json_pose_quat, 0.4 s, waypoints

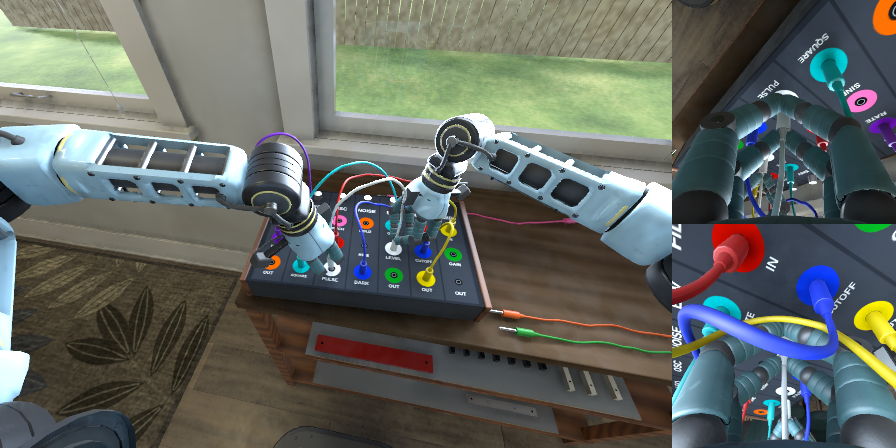R 506 -61 101, -12 23 -96, -86 -50 -1, 0, tips 19 -5 129, 19 5 128, -19 9 128, -19 -8 129. L 411 88 117, 20 -19 -96, 70 71 0, 0, tips 18 2 129, 19 -6 131, -19 -8 130, -19 6 130. Base. Camera 128 14 537, 66 12 -74, 18 -98 0
{"right": {"position": [0.506, -0.061, 0.101], "rotation": [0.072, -0.860, 0.493, 0.113], "gripper": 0.000, "thumb": [0.019, -0.005, 0.129], "index": [0.019, 0.005, 0.128], "middle": [-0.019, 0.009, 0.128], "ring": [-0.019, -0.008, 0.129]}, "left": {"position": [0.411, 0.088, 0.117], "rotation": [0.130, 0.375, 0.916, -0.051], "gripper": 0.000, "thumb": [0.018, 0.002, 0.129], "index": [0.019, -0.006, 0.131], "middle": [-0.019, -0.008, 0.130], "ring": [-0.019, 0.006, 0.130]}, "base": [0.000, 0.000, 0.000]}

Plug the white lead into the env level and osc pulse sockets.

{"right": {"position": [0.507, -0.062, 0.091], "rotation": [0.064, -0.860, 0.493, 0.113], "thumb": [0.019, 0.014, 0.117], "index": [0.019, -0.024, 0.108], "middle": [-0.019, -0.021, 0.109], "ring": [-0.019, 0.022, 0.108]}, "left": {"position": [0.410, 0.089, 0.092], "rotation": [0.121, 0.376, 0.918, -0.050], "thumb": [0.018, -0.029, 0.104], "index": [0.019, 0.040, 0.082], "middle": [-0.019, 0.039, 0.084], "ring": [-0.019, -0.039, 0.084]}}
